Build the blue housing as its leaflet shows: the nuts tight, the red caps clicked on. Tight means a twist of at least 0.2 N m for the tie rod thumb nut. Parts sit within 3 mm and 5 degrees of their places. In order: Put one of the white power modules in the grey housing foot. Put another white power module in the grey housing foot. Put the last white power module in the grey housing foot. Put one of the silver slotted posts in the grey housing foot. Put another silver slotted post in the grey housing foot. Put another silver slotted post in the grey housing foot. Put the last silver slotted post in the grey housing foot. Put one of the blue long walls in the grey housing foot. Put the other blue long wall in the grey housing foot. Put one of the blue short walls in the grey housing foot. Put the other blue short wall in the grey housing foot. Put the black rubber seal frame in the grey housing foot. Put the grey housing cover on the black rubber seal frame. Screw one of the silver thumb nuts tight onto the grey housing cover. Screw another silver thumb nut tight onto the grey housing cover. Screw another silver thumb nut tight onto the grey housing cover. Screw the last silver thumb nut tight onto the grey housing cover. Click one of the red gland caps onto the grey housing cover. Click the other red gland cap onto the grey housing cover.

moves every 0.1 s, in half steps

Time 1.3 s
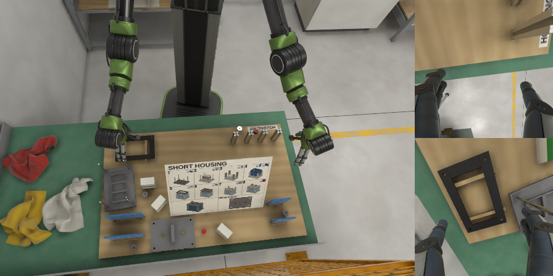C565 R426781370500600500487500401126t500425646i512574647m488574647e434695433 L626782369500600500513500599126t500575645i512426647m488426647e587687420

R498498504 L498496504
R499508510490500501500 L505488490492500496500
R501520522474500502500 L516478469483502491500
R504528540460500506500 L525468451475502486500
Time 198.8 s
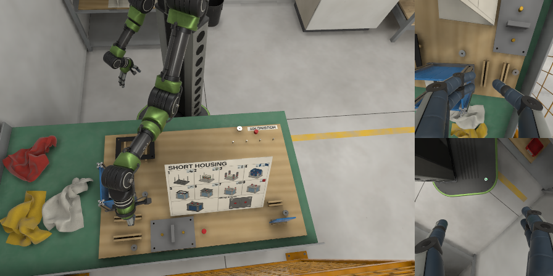C565 R403846510500600500435500424126t500425646i512574647m488574647e434734547 L448760293500600504513504401029t500524645i512477646m488477647e474717389

L585508452493508499500
L570506461
L549504472496504500500
L526502485
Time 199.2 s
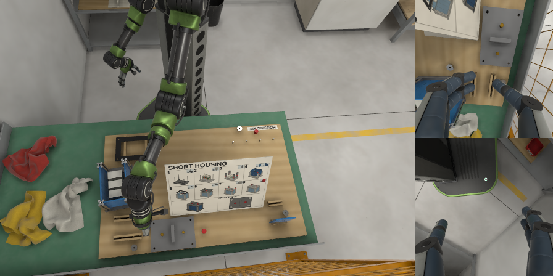C565 R403846510500600500435500424126t500425646i512574647m488574647e434734547 L461761285500600501509501400029t500524645i512477646m488477647e480715385

L510500497497502499500
hold
hold
hold
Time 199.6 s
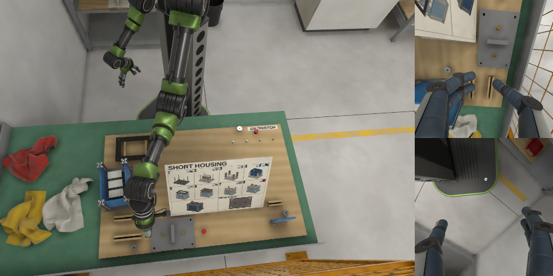C565 R403846510500600500435500424126t500425646i512574647m488574647e434734547 L462762284500600500508500400029t500524645i512477646m488477647e481715385

hold
hold
L499496503
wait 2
B499501500
B495505500
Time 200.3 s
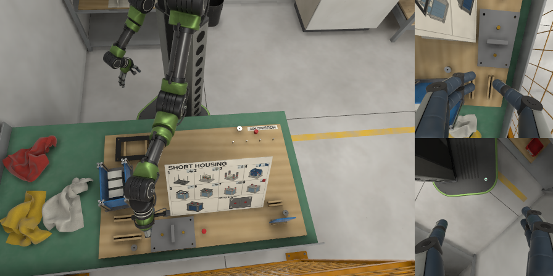C565 R403846510500600500435500424126t500425646i512574647m488574647e435734547 L462762284500600500508500400029t500524645i512477646m488477647e481715385

B488512500
L505498504 B482518500
B476524501
B471529501
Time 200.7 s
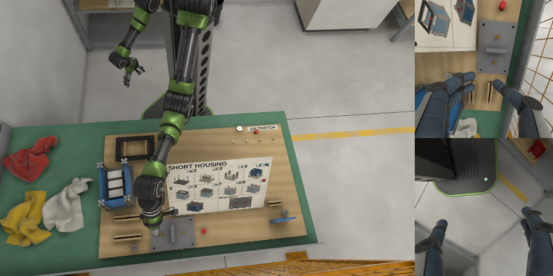C565 R412846511500600500436500424126t500425646i512574647m488574647e444734548 L472761285501600500508500400029t500524645i512477646m488477647e490716386

B466534501
B462538501
B457543501
B454546501
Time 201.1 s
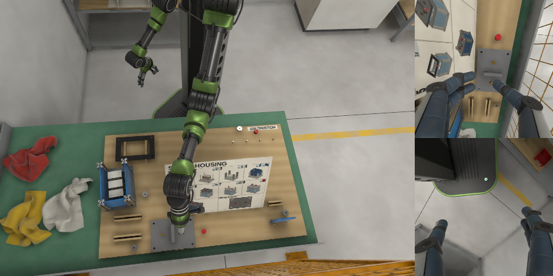C565 R435846513500600500436500423126t500425646i512574647m488574647e466734549 L495762287500600500509500400029t500524645i512477646m488477647e513716388

B452548501
B450550501
B449551501
B448552501
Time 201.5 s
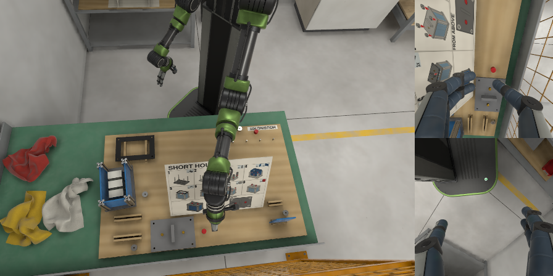C565 R465846515500600500436500423126t500425646i512574647m488574647e496734552 L525762289500600500509500400029t500524645i512477646m488477647e543715391

B449551501
B450550501
B452548501
B455546501
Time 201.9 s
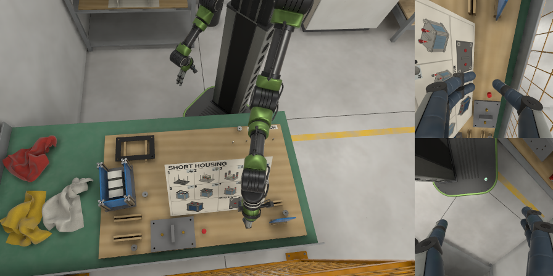C565 R495846518500600500436500423126t500425646i512574647m488574647e525734554 L556762292500600500509500400029t500524645i512477646m488477647e573715393

B458542501
B462538501
B467533500
B472528500
